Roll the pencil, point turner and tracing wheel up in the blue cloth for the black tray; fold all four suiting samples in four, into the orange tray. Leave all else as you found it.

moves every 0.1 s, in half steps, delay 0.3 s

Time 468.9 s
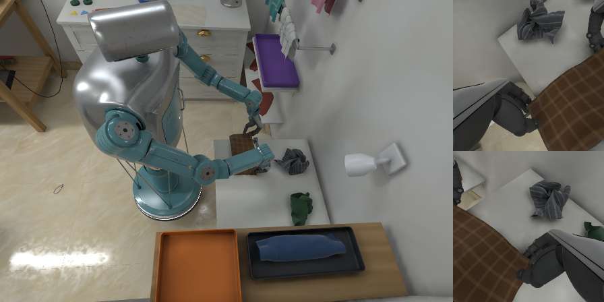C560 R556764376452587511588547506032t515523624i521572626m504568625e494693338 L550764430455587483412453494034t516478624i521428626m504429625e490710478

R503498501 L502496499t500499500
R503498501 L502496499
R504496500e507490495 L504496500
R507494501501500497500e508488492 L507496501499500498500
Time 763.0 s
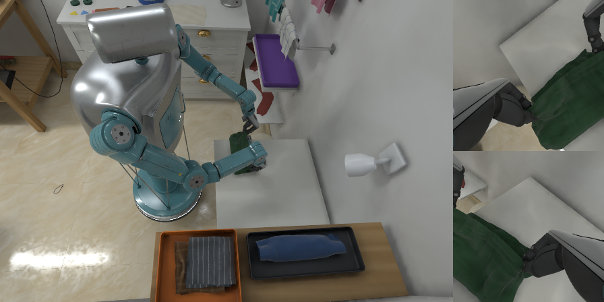C560 R552760377457589511590543506000t515542625i522551626m504548625e487697336 L546760427459590483410457495000t514460625i520450626m504453625e491709484

R515512500e523470532 L512512503
R509508500e515480520 L508508503501500502500
R502504499498500501500e506492508
Re501500502
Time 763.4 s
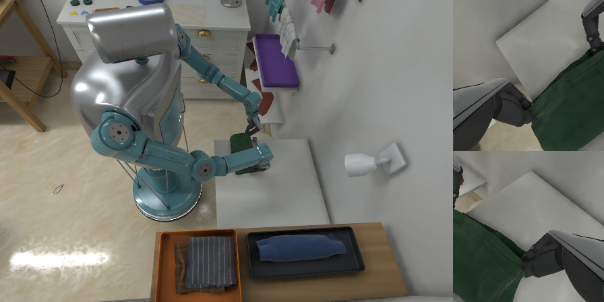C560 R556763377453588511588547506000t515542625i522551626m504548625e493690343 L549763427455588483411454495000t514460625i520450626m504453625e493708482

R500500500
L500500500
hold
hold
